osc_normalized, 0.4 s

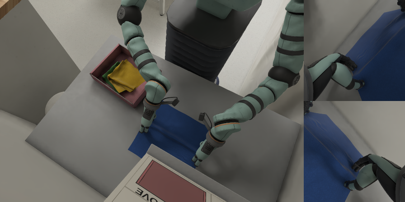R 531 39 812, 0 1 -100, 100 9 1, 39, tips 12 13 105, 17 64 105, 3 65 105. L 517 266 812, 1 0 -100, -100 -5 -1, 39, tips 12 -13 104, 18 -64 105, 4 -65 105. Base. Camera 674 181 1598, -28 -23 -93, -57 82 -3

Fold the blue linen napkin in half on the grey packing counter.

[0.003, 0.000, -0.002, 0.000, 0.000, 0.000, 1.00, 0.009, 0.119, -0.038, 0.000, -0.080, -0.021, 0.000, -0.053, -0.015, 0.002, 0.000, -0.002, 0.000, 0.000, 0.000, 1.00, 0.005, -0.119, -0.035, 0.000, 0.089, -0.026, 0.000, 0.060, -0.010, 0.000, 0.000, 0.000]
